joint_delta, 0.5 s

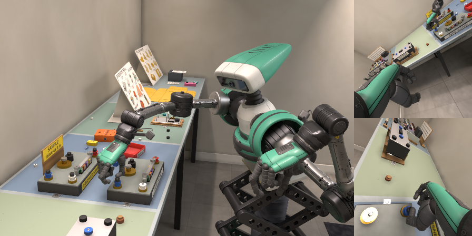R joints 112 -11 -88 42 84 -58 15, 664 187 68, 0 1 -100, 76 65 0, 13, tips 16 28 103, 17 68 108, 7 44 74, -10 40 66, -21 39 60. L joints -23 65 100 105 97 -113 -16, 288 549 226, 1 0 -100, -98 17 -1, 32, tips 15 -23 124, 24 -70 126, 6 -70 125, -10 -41 66, -21 -39 60. Torso joints 116. Base. Camera 673 1244 663, -19 -93 -33, -98 19 5

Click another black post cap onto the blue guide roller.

R500499501500496501500507t502493508i500500500m500500500r500501499l500500500 L500503500497500500500499t500500500i500500500m500500500r500500500l501500499 T499 B500500500
